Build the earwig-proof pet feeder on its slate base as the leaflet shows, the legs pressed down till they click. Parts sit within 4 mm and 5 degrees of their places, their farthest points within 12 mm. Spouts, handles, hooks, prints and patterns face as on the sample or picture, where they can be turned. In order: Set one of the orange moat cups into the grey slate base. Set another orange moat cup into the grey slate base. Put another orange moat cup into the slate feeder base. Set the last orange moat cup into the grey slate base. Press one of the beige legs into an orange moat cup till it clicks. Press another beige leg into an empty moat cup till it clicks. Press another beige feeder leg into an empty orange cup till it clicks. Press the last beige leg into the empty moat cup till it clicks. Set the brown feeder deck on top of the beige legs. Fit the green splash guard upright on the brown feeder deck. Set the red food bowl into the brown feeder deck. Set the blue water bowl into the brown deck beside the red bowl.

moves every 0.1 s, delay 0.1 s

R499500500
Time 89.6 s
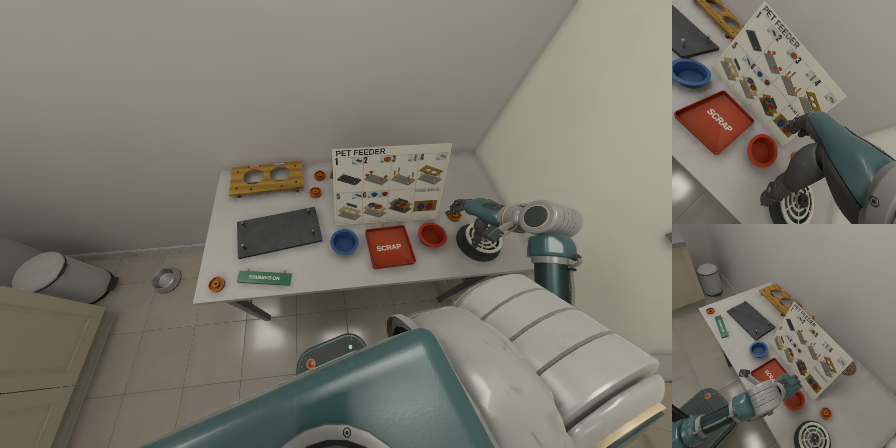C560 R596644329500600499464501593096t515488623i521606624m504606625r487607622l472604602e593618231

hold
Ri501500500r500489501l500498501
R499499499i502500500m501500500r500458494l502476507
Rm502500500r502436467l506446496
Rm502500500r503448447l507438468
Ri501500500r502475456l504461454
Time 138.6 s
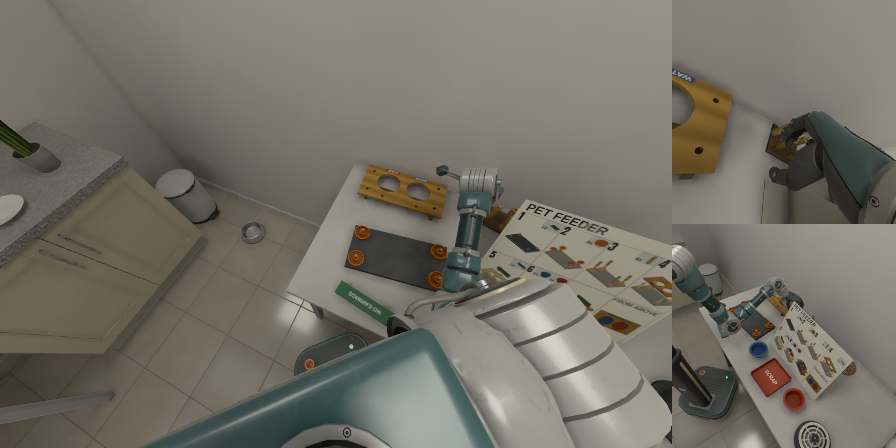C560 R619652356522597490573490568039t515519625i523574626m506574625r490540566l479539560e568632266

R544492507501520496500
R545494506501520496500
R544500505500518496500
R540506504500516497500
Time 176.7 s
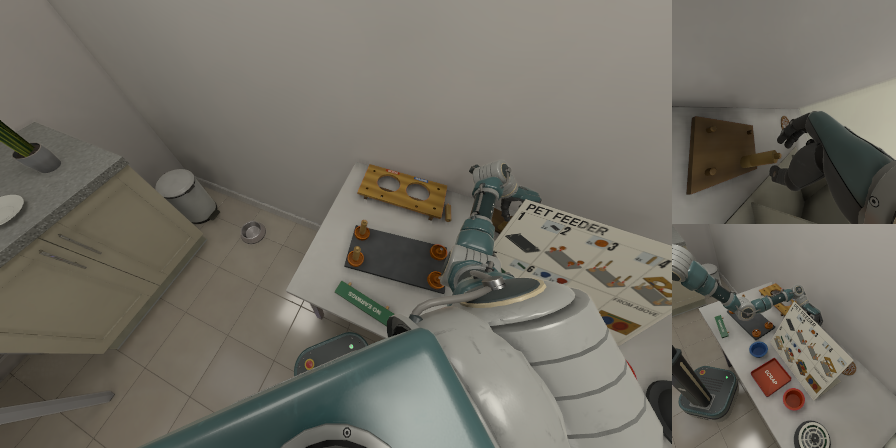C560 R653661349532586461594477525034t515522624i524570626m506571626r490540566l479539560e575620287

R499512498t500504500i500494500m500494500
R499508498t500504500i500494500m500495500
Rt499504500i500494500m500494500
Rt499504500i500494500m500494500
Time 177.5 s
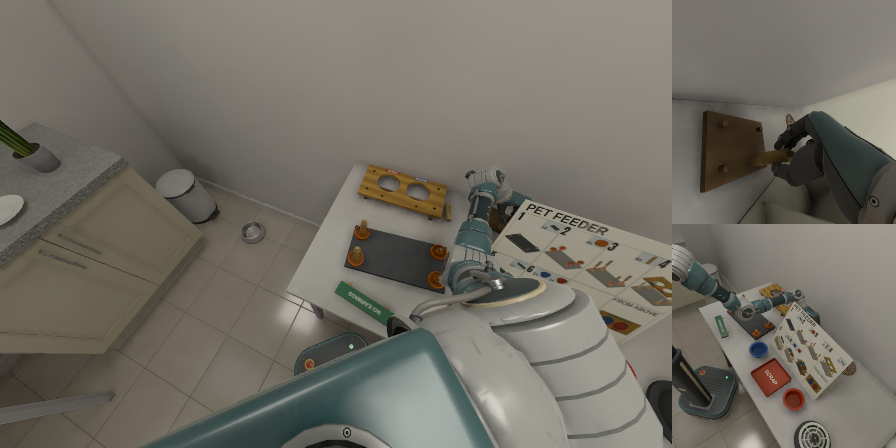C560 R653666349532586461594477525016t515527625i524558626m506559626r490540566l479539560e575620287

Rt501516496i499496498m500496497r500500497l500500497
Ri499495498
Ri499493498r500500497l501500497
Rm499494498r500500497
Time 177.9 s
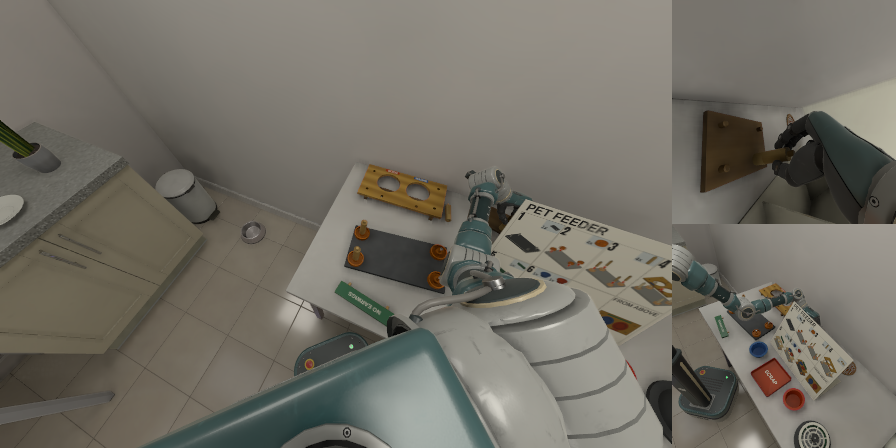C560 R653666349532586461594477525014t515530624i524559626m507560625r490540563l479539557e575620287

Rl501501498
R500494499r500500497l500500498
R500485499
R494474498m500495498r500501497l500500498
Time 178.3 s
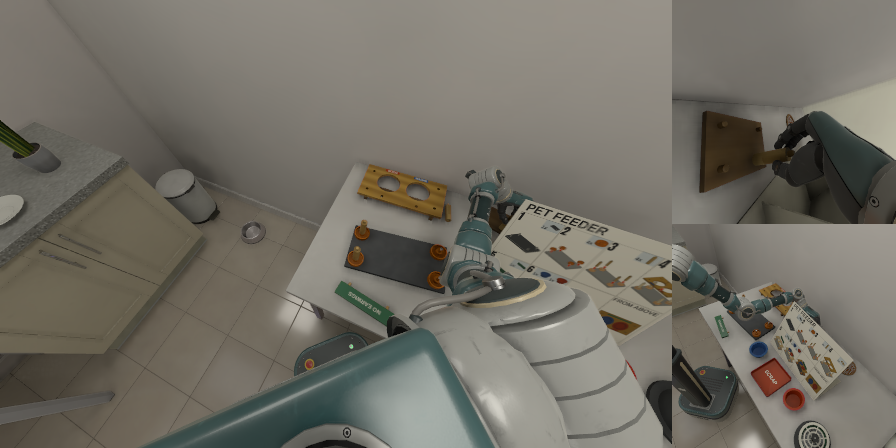C560 R653665349532586461594477525014t515530624i524559626m506559625r490540560l479540554e575620287

R484468497
R470470496
R457476495r500501498l500501498
R447485494500497501500
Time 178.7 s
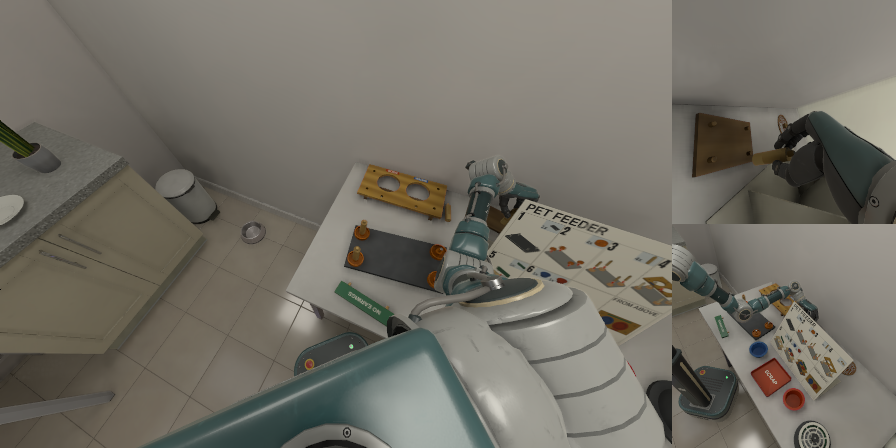C560 R645654348532587461594477525014t515530624i524559626m506559625r490541558l479540553e572623285

R442491493500492501500
R442494490500488500500r499502499l500501499
R443495487500486500500e478518466
R445496481500486501500e483515461
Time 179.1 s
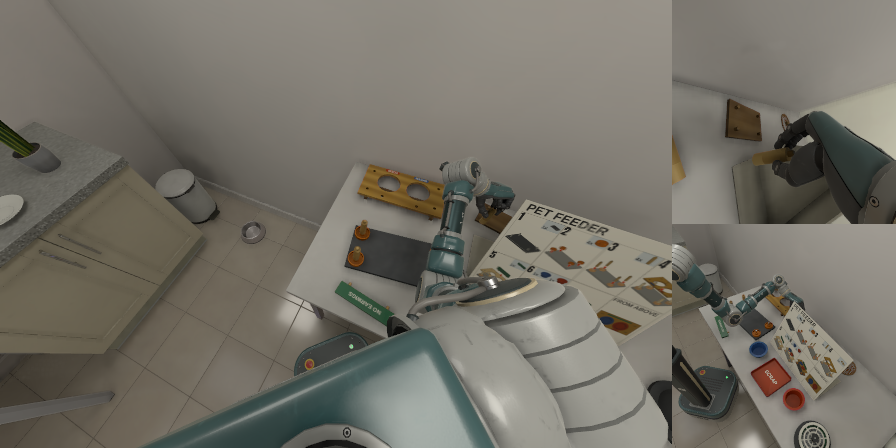C560 R624650345536587466590477536014t515530624i524559626m506559625r490542556l478541551e562630276

R448496475500486501500e496512455
R452496467500487500500e509507448
R457497461500486500500e518502443
R462497455500486501500e524496439
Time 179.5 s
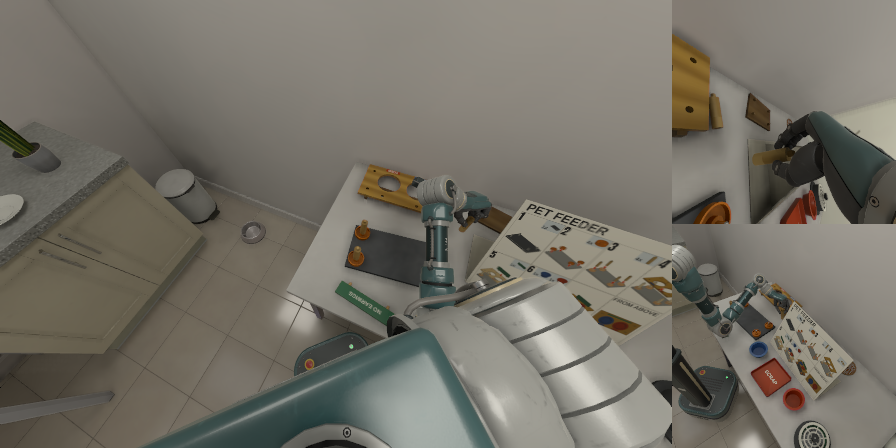C560 R604648335542587473582477553014t515530624i524559626m506559625r490543556l478542551e559635258

R467497451500486501500e523491437
R471497448499486501500e528484436
R473499447499486501500e523479434
R476501449499487501500e523473437
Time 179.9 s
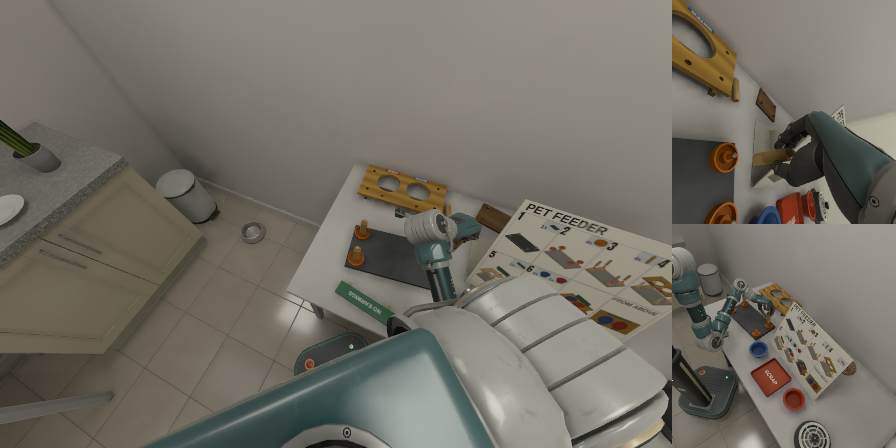C560 R591647317545587482570478568014t515530624i524559626m506559625r490543556l478542551e568632234

R478504454500488501500e524468444
R483509465500491500500e520472458
R490515480499494500500e510482474
R495515492e502492488
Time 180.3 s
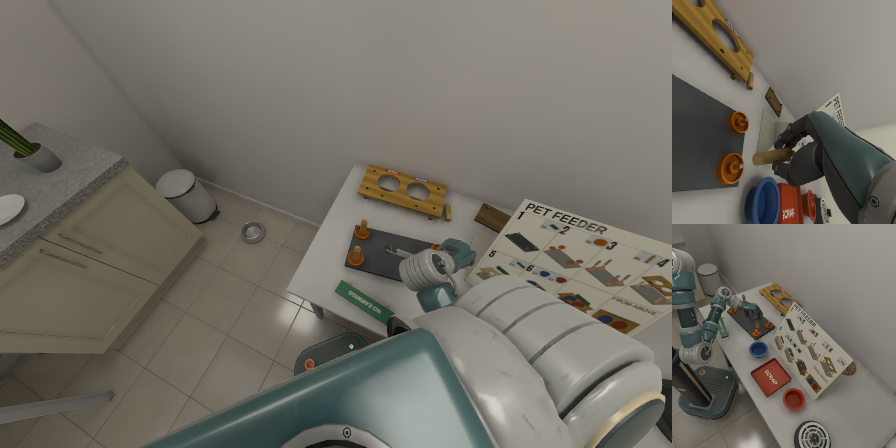C560 R584649301547588489559478578014t515530624i524559626m506559625r490543556l478542551e577621212

R497509499e501498496
R498503500500500501500
hold
hold
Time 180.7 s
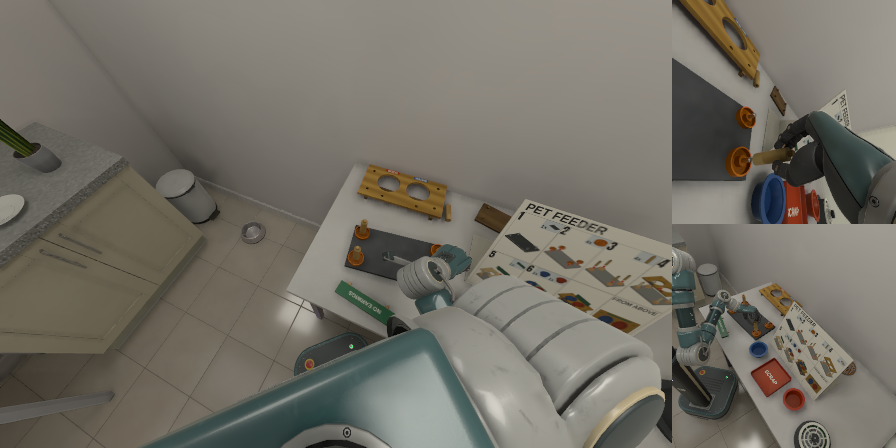C560 R583653299546588489558479579014t515530624i524559626m506559625r490543556l478542551e578619209

hold
hold
R499500502
hold
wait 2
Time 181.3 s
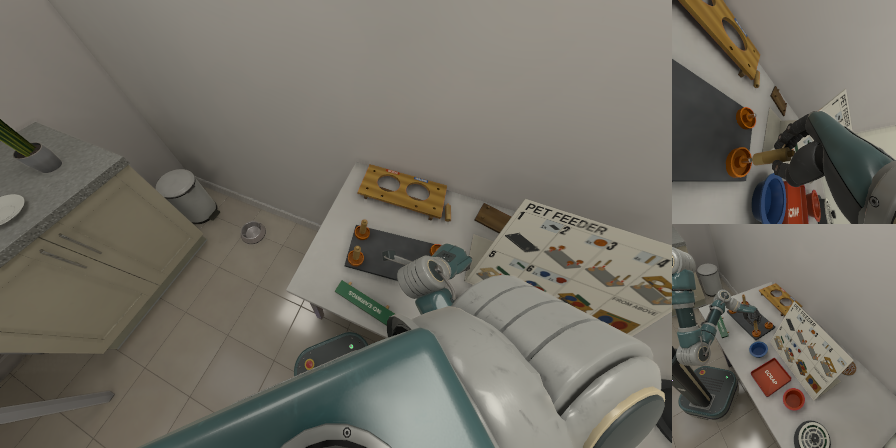C560 R583653300546588489558479579014t515530624i524559626m506559625r490543556l478542551e577619209

R499500500
R499502500t502513497i498492497
R499505500
R499506500
R499506500
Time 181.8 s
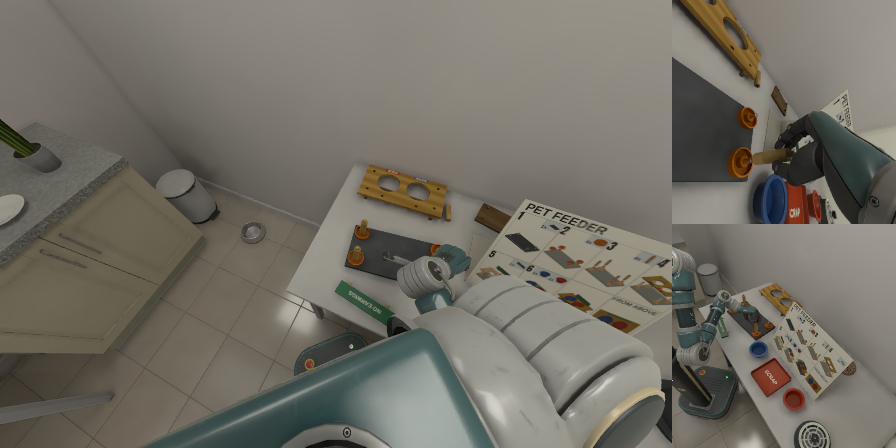C560 R583654300546588489558479579014t515530624i524558625m506559625r490543556l478542551e577619209

R499506500500499499500
R498506500
R499506500
R499506500
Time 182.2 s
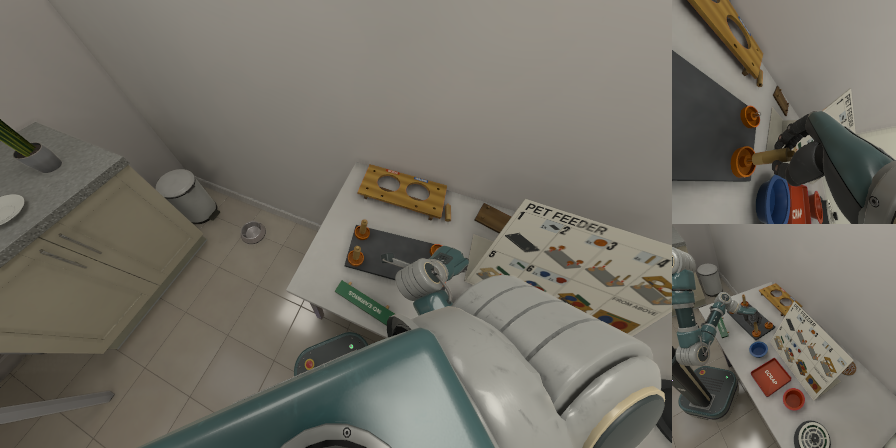C560 R583656300547588489557479579014t515530624i524558625m506559625r490543556l478542551e577619209

R499506500
R499506500
R499506500
R499505500
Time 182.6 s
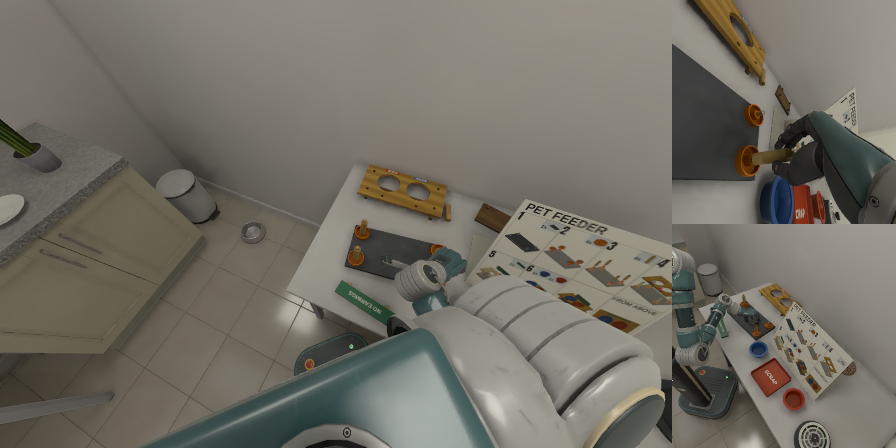C560 R583659300547588489557479579014t515530624i524558625m506559625r490543556l478542551e577619208

R499503500
hold
hold
R499503500t502520493i498490496m500493497r500500501l500500501
R499506500t503527490i497487495m499490496
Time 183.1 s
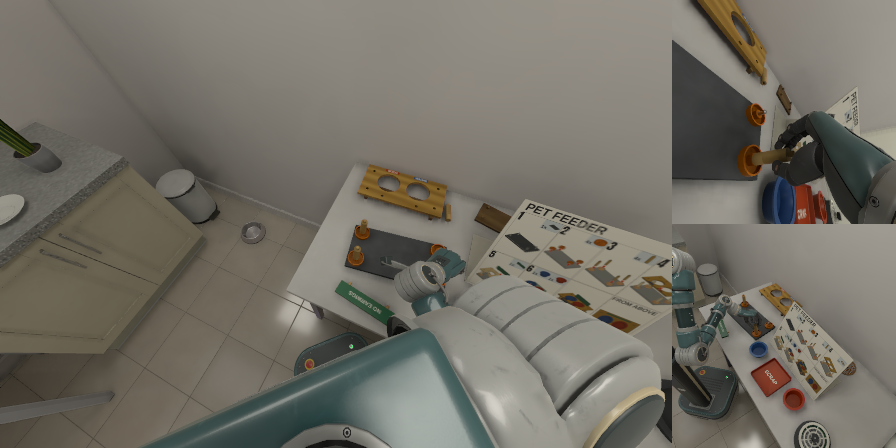C560 R583660300547588489557479579014t515530624i524558625m506559625r490543556l478542551e576619208

R499508500i497486494m499489495
R499510500t505527490i498485494m499487495l501500500
R499512500m500487494r500500499
R499514499
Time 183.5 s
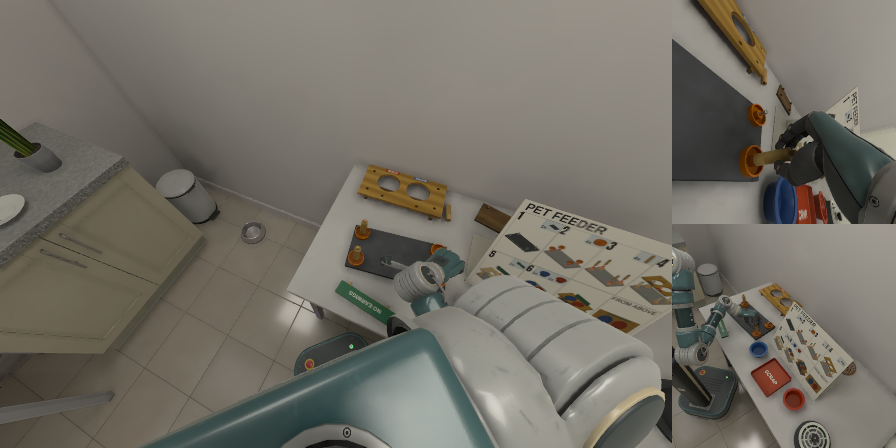C560 R584661301548587490557478579012t512532624i523558625m505560625r490543556l478542551e576620209

R500513499499500501500
Rt507525490i497487495m500486493
hold
hold
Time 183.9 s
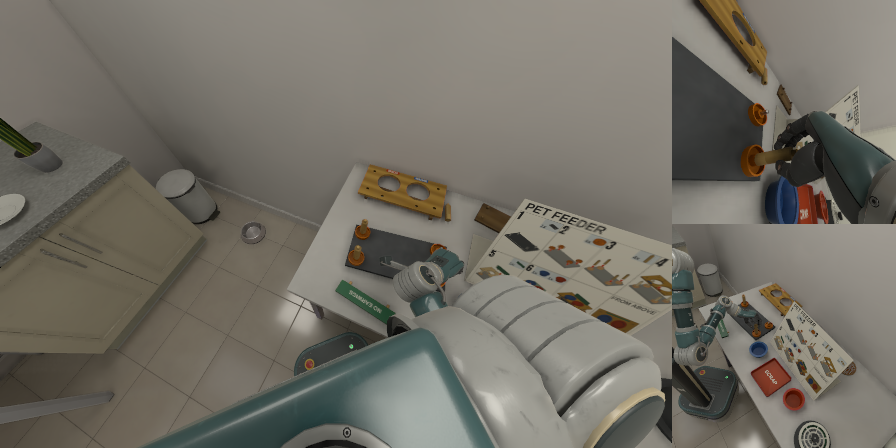C560 R584662301548587490558478579011t511533623i525557625m506561625r490543556l478542551e576620210

R500504500t507522492i496489496m499486494
R500498500t507521494m499487495e505498500
R500497500t506520494i497490496m499488495
Rt506519494
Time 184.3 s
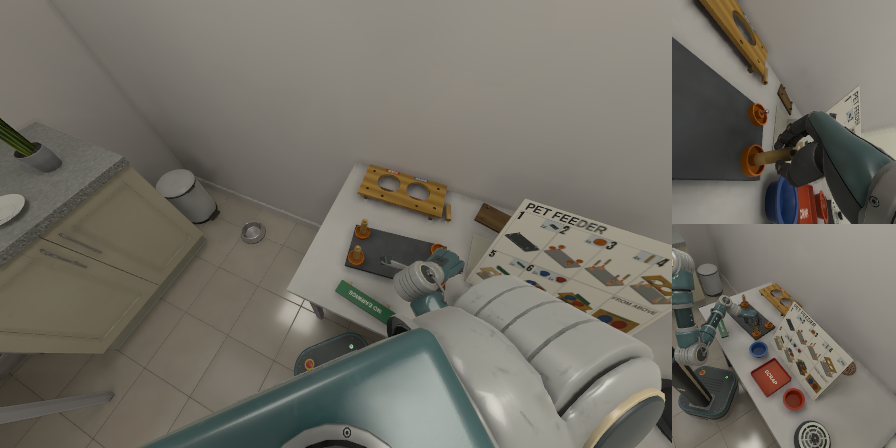C560 R583661301547588489558479579012t511532623i524557625m506561626r490543556l478542551e576620209

Ri498491497m500489495
Rt505519494m500490495
hold
Rt502510498i499495499m500495498
R499500500t499500500i500499500m500499500
Rt500499500i500501500m500501500
R499501499t500499499i500502499m500501499
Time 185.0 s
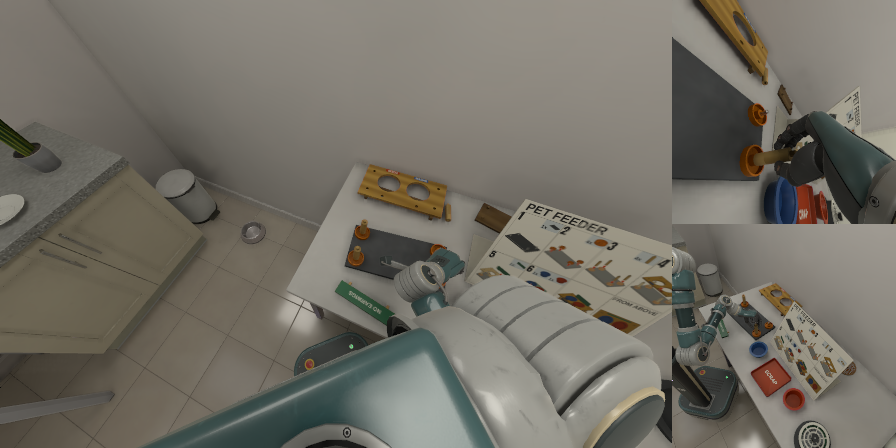C560 R583661300547588489557479579014t511530624i525558626m506561626r490543556l478542551e577620209

Rt501498499i500502499m500502499
Rt500498500i500503500m500503500
R499495500t502492501i499511500m500509500r500499504l500498502
R499485500t502491501i500515500m500510500l501497503
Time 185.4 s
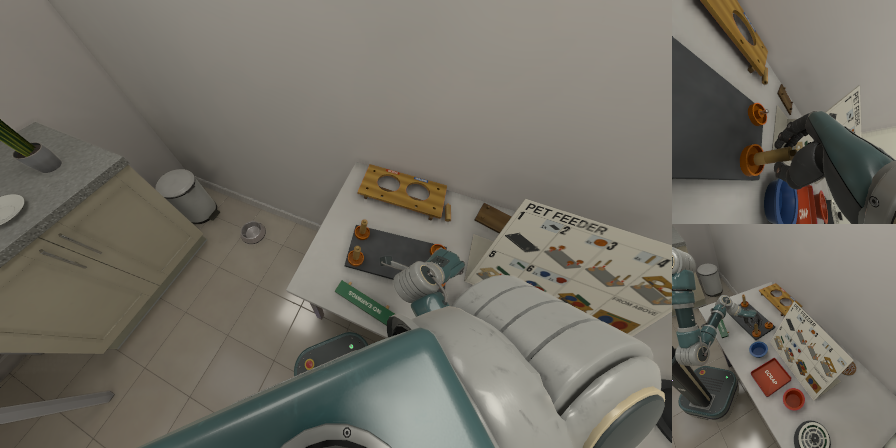C560 R583661300547588489558479579020t511528623i525561625m506564626r490543556l478542551e577620208

R502475505500503501500t503494501i499511500r500498507l501498505
R505467512500508504500i499504500
R512471525500515508500r500501503e493524543
R519483540501521511500t501500500i500499500r500500502l500500502e489530563
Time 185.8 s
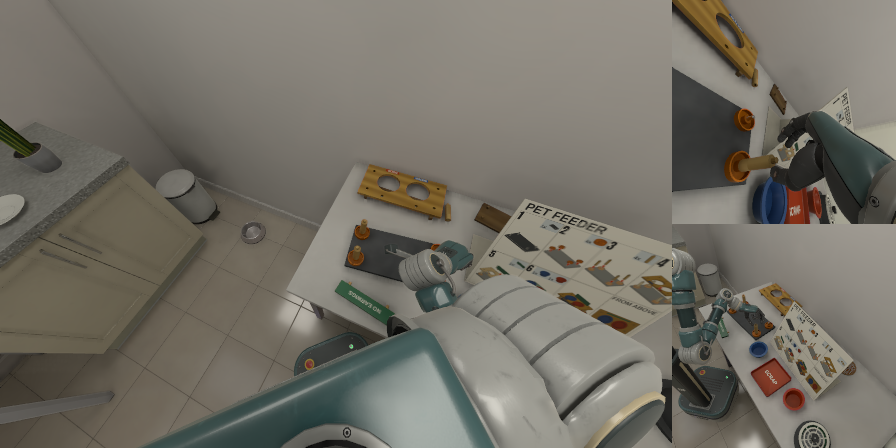C560 R585651303543589486564481575038t514521625i524573625m506573626r490541563l479539556e576622212

R524498550502524512500r500500502e486529575
R526507553503526513500r500499503l500500502e484522576
R526511551504526512500r500499501l500500502
R526512549505526512500m501499500r500499501
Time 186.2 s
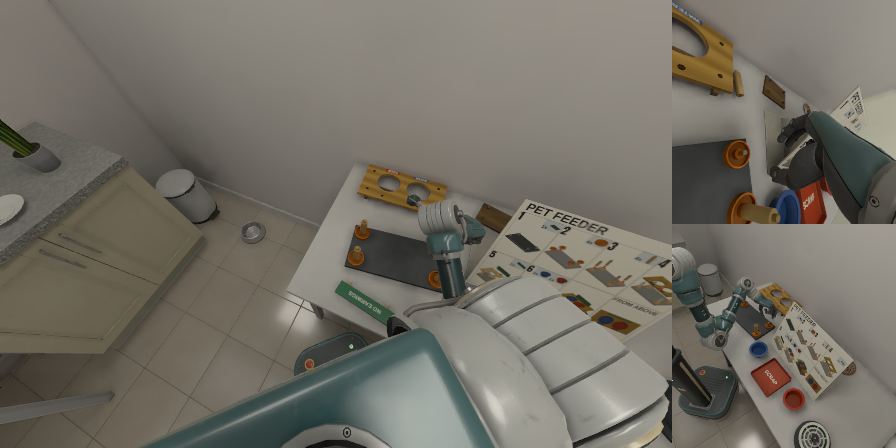C560 R593651321520595478587493549037t515521625i524573625m506573626r490541565l478539558e570632238

R525513548507526511500
R526513548508526511500
R525515547509525510500
R525516546510525509500
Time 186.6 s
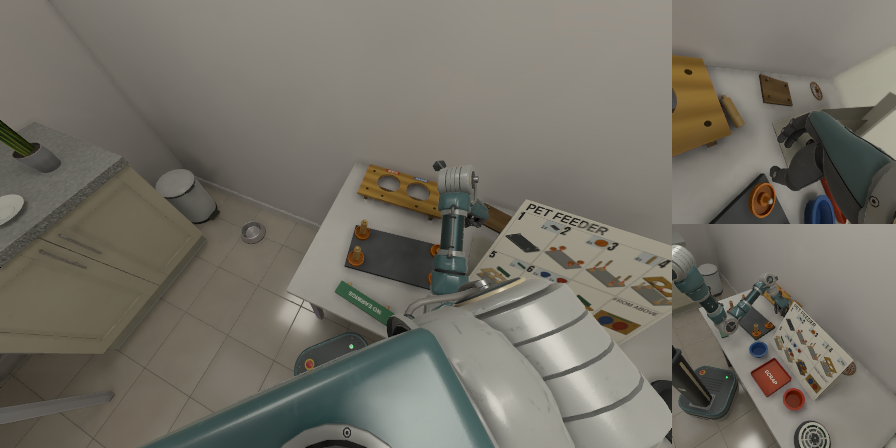C560 R603657341497598483599506515037t515521625i524573625m507573626r490540566l478539559e564633265

R522519542510524507500
R519522535510522506500
R513523523508517504500
R507523510506511502500
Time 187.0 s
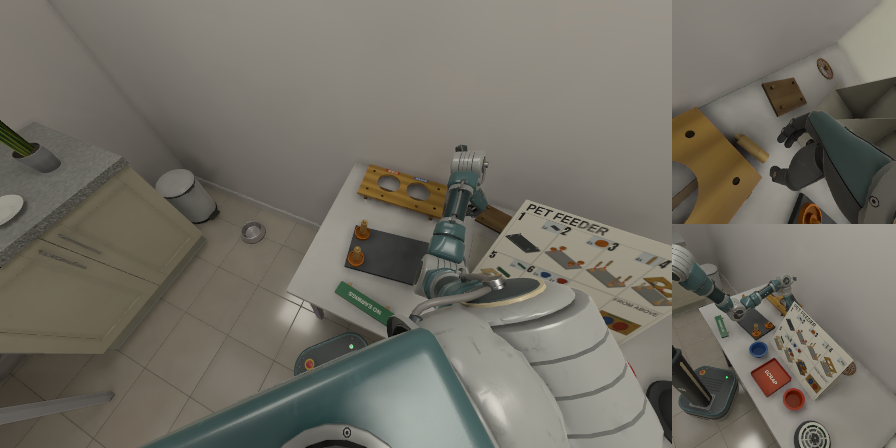C560 R610665358482598499597517484037t515521625i524573625m507573626r490540566l478539559e562627284

R502517501504506500500
R500509498
hold
hold
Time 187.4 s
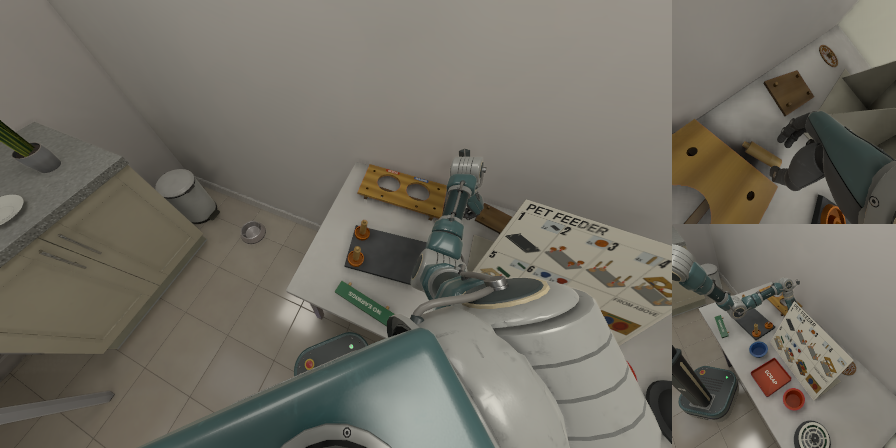C560 R612671360481598504596519478037t515521625i524573625m507573626r490540566l478539559e561626287

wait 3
R499499497
hold
hold
R500498499
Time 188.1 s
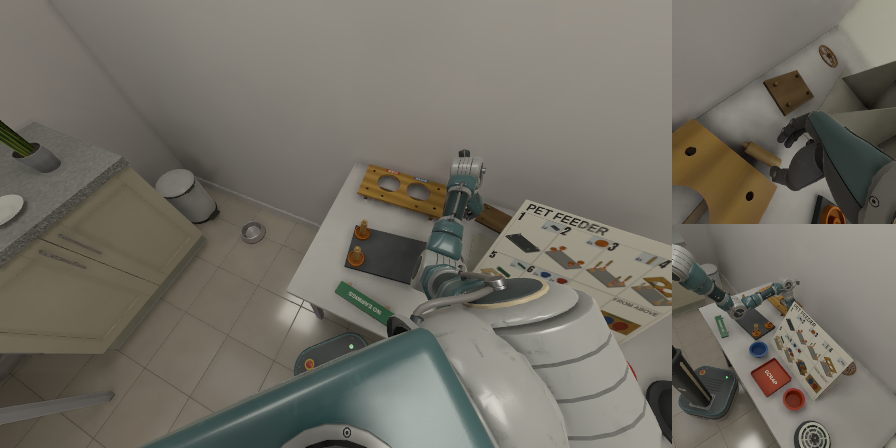C560 R612671359482598504596519478037t515521625i524573625m507573626r490540566l478539559e561626287

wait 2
R499500499
R499503499
R499505500499500500500
R499506500
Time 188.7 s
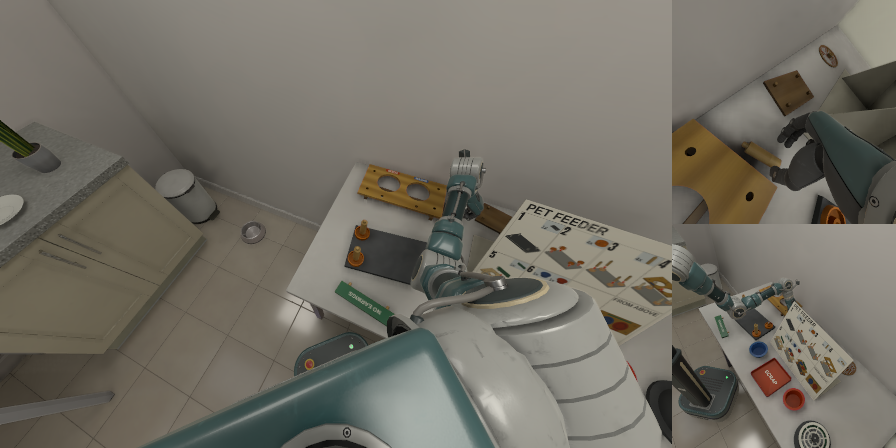C560 R612671359482598504596519478037t515521625i524573625m507573626r490540566l478539559e561626287

R499505500
R499505499
R499505498
R499505498
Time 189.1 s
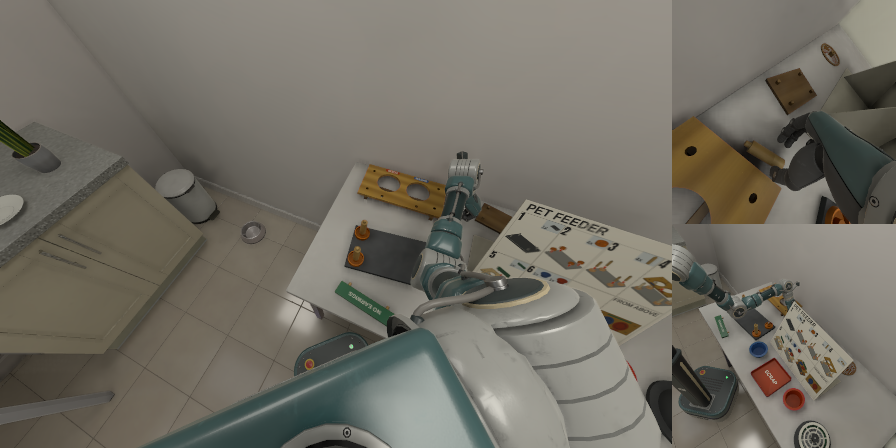C560 R612674360482598503596519478037t515521625i524573625m507573626r490540566l478539559e561625287

R499506498
R500506499
R500506499
R500504499
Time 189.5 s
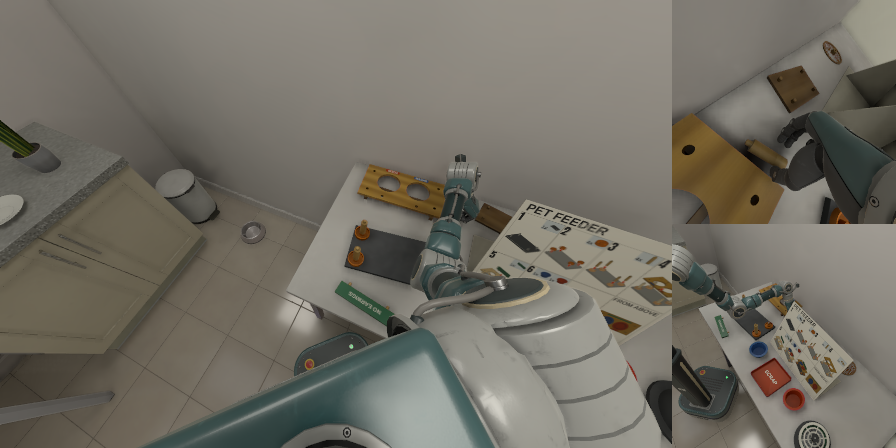C560 R611677360482598503596519478037t515521625i524573625m507573626r490540566l478539559e561626287

hold
hold
hold
hold
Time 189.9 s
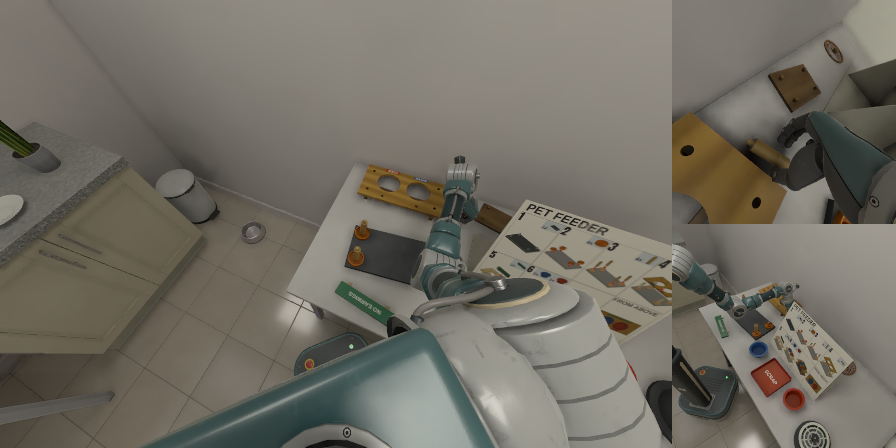C560 R612678360482598503596519477037t515521625i524573625m507573626r490540566l478539559e561626287

R498499499t500505500i500495500m500494500
R496500499
R495500500t500505500i500495500m500494500
R496500500t500505500i500495500m500494500
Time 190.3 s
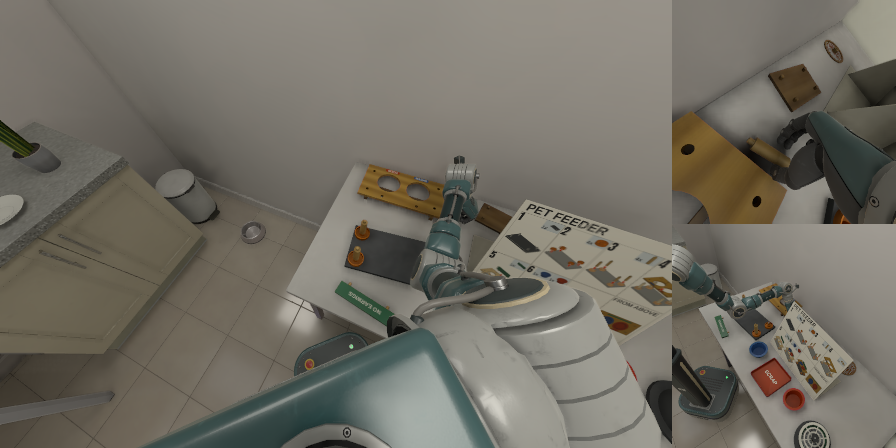C560 R611678360482598503596519477030t515524625i524569625m507568626r490540566l478539559e560626287

Rt500505500i500495500m500494500
Rt500505500i500495500m500494500
R499499499t500505500i500495500m500494499
Rt500499500i500495500m500499499
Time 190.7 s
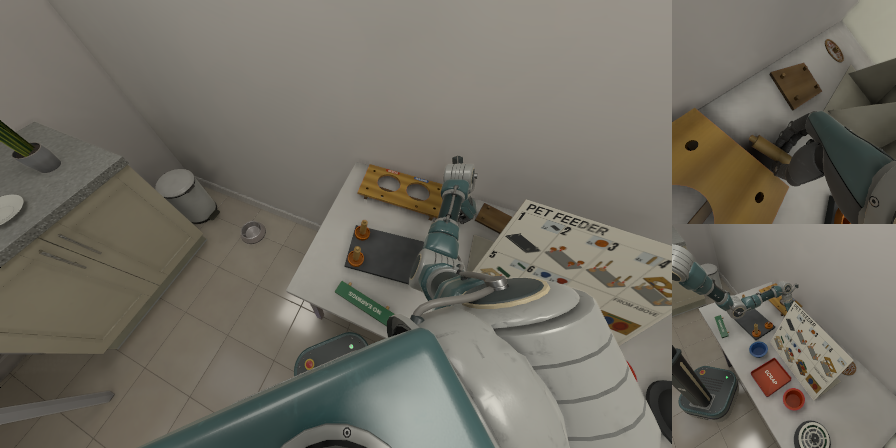C560 R610678360482598503596519478019t515529625i524563625m507562626r490540566l478539559e560626287

Ri500495500
Rt500507498i499499499m499497498
Rt501513497i499499499m499494498r500501498l501500498
Rt502517496i499497498m499493498r500500497
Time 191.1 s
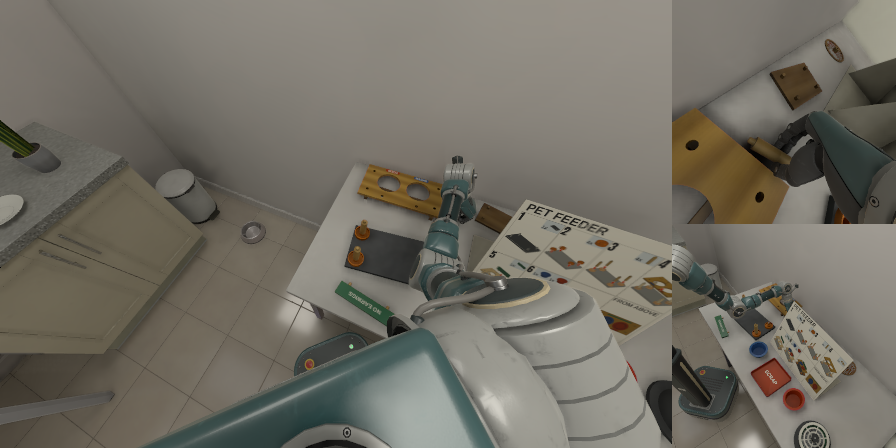C560 R610678360482598503596519478018t515527625i524560626m507561625r490540566l478539559e560626287

Rt501514496i499495498l501501497
R502497497i499494498r500500497
R506493496m500492497r500500497l501500498
R509490491500499500500t501512497r500500497l500500498e510501493
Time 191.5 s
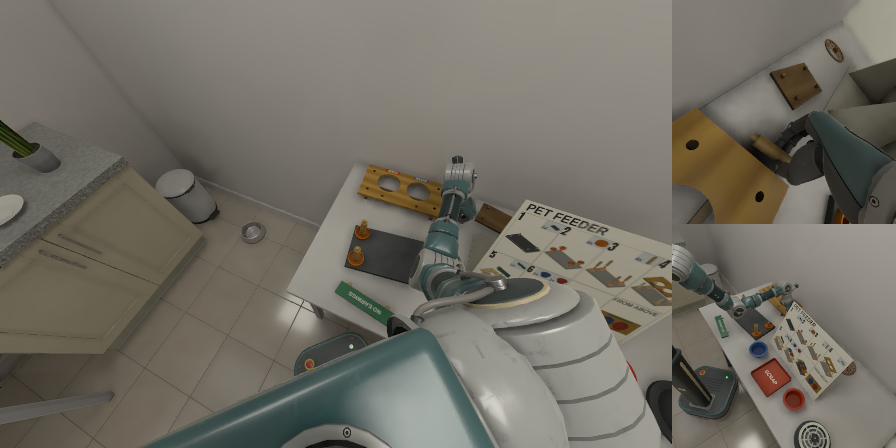C560 R610678360482598503596519478015t515531624i523562625m506561626r490540563l479540556e560626287

R510491483500497499500e510504486
R509495477500493497500r500500497l500500498
R505497475499487496500
R501499475499483494500t500513496r500501497l500501498
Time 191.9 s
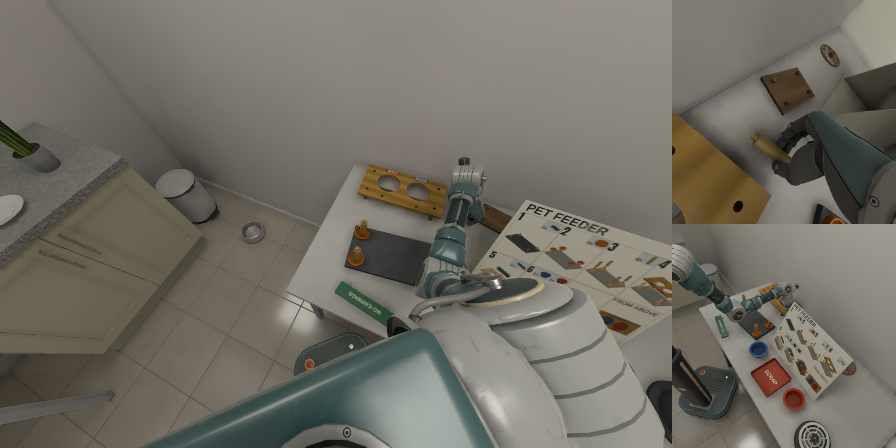C560 R614675355483599502597517482015t515530625i523561625m506560625r490540560l479540554e563628281

R497499476499481493500
R494500475499481493500
R492500476500481494500r500501499l500501499
R491501476500481494500
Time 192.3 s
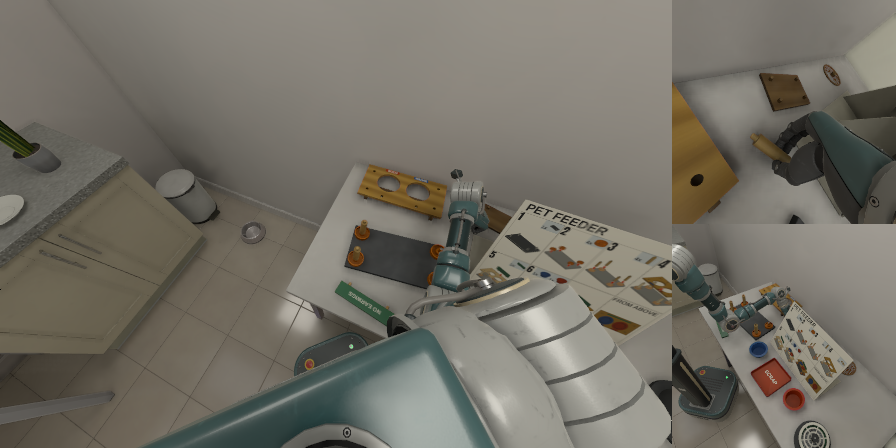C560 R614675345492600497599508506015t515530624i523561625m506560626r490541557l478541552e564633266

R490502477501482494500
R491504482501486495500t500512497r499501499
R494508489
R498507495500497499500
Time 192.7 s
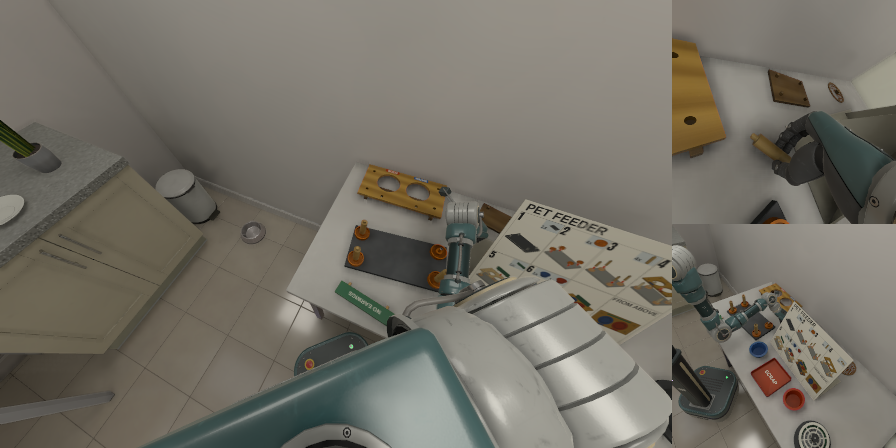C560 R611676337500600497595500530015t515530624i523561625m506560626r490542557l478541551e564635251

R499505498
R500501499500500500500
hold
hold
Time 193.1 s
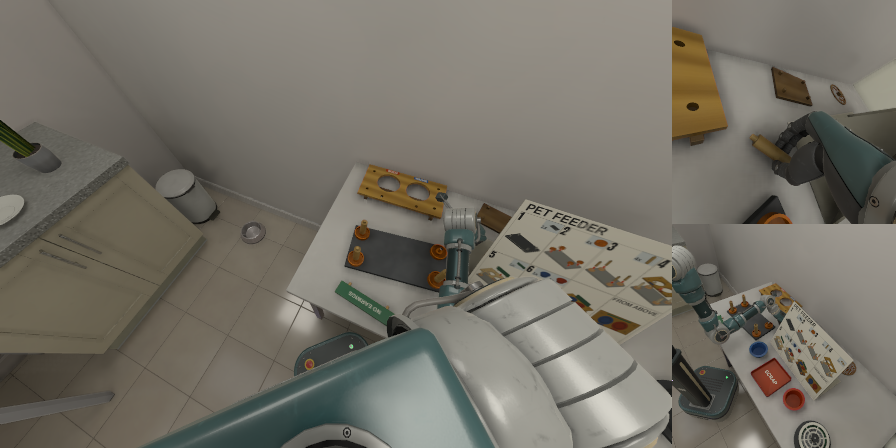C560 R611678336501600497595500532016t515530625i523561625m506560625r490542556l478542551e564635248

Rt500506498i500498499m500496498
Rt499500500i500500501m500499500
Rt500499500i500501500m500501500
Rt500499500i500502500m500502500
Rt500498500i500503500m500503500
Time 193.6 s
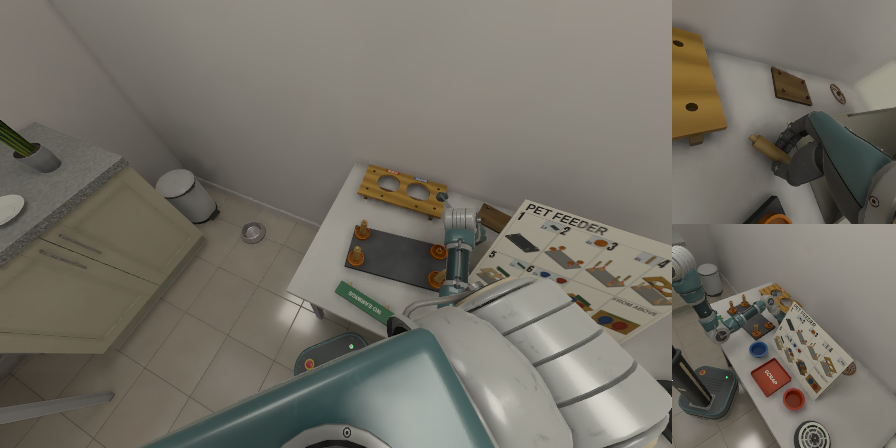C560 R611678336501600497595500532018t515528625i524562626m507561626r490542556l478542551e564635249

Rt500498500i500503500m500503500
Rt500493500i500508500m500510500r500500503l500499502
Rt500493500i500509500m500510500r500499504l501497503
Rr501497505l501498505
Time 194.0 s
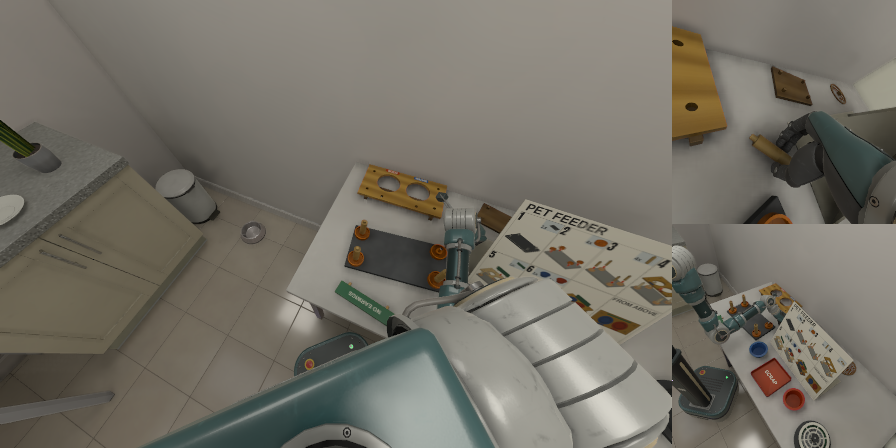C560 R611678336501600497595500532025t515525625i524566625m507565626r490542557l478541552e564635249

Rr500499505l500499503
Rr500500504l500500502
Rr500501503l500500502
Rr500500502l501499502
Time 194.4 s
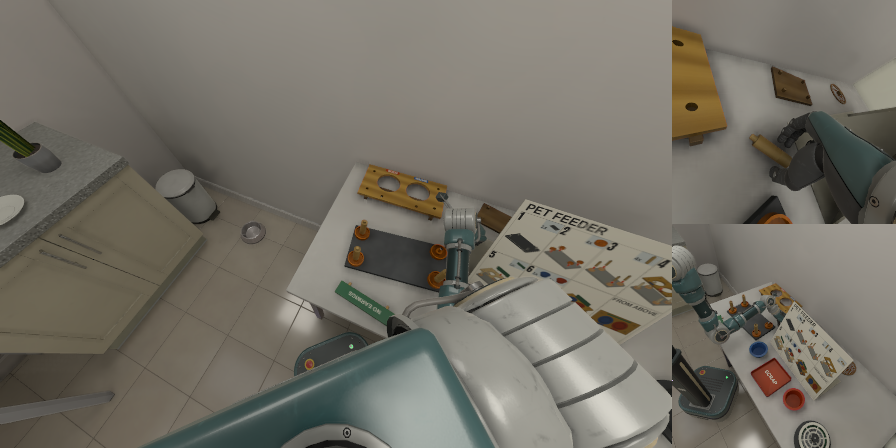C560 R611678336501600497595500532038t515520625i524573625m507573626r490540563l478539556e564635249

Rr500500502l501500502
Rl501500502
Rr500500501
R498500501497500499500l500500501
R497500505491500497500
R496499508487501496500
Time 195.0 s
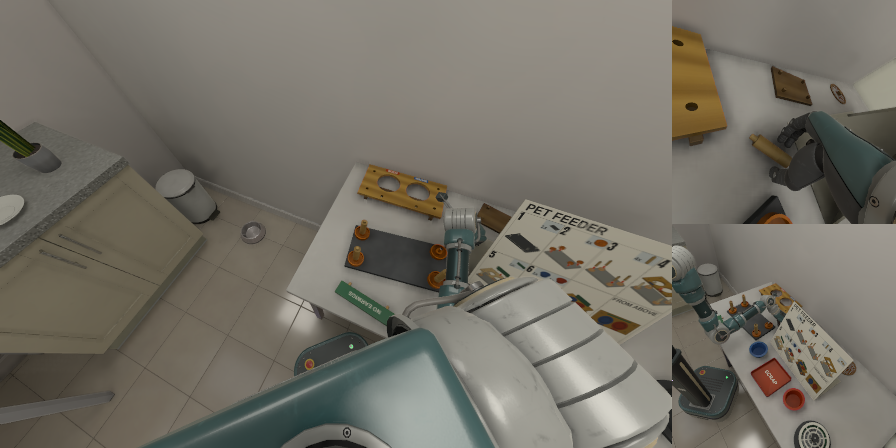C560 R611678336501600496595500532038t515520625i524573625m507573626r490541566l479539559e564635249

R497499509485501495500
R497500508484501495500e508495530
R497500508484500495500e507493531
R497499507484500495500e504493531
